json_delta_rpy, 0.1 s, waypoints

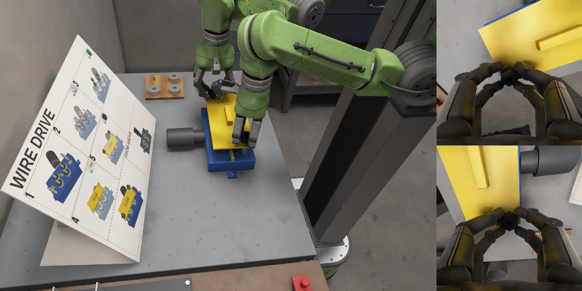R 395 -18 110, 0 0 -100, 100 -7 0, 15, tips 18 -15 147, 18 16 147, -18 16 146, -18 -15 147. L 336 153 110, 0 0 -100, -38 -92 0, 14, tips 19 14 147, 18 -16 146, -18 -17 147, -18 15 147. Base. Camera 498 650 635, -13 -66 -74, -99 13 6

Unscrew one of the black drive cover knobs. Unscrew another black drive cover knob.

{"right": {"position": {"x": -0.5, "y": 0.0, "z": -0.1}, "rotation": {"roll": 0.0, "pitch": 0.1, "yaw": 25.2}, "grip": 0.06, "thumb": {"thumb_x": 0.1, "thumb_y": 3.2, "thumb_z": 0.0}, "index": {"index_x": 0.0, "index_y": -3.3, "index_z": -1.2}, "middle": {"middle_x": 0.0, "middle_y": -3.0, "middle_z": 0.0}, "ring": {"ring_x": 0.0, "ring_y": 3.9, "ring_z": 0.0}}, "left": {"position": {"x": -0.5, "y": -0.2, "z": 0.3}, "rotation": {"roll": 0.1, "pitch": -0.2, "yaw": 25.1}, "grip": 0.04, "thumb": {"thumb_x": 0.0, "thumb_y": -4.3, "thumb_z": -1.0}, "index": {"index_x": 0.0, "index_y": 5.1, "index_z": -1.0}, "middle": {"middle_x": 0.0, "middle_y": 6.3, "middle_z": -1.2}, "ring": {"ring_x": 0.0, "ring_y": -6.4, "ring_z": -1.0}}, "base": {"forward": -0.2, "left": -0.1, "turn_left": 0.0}}
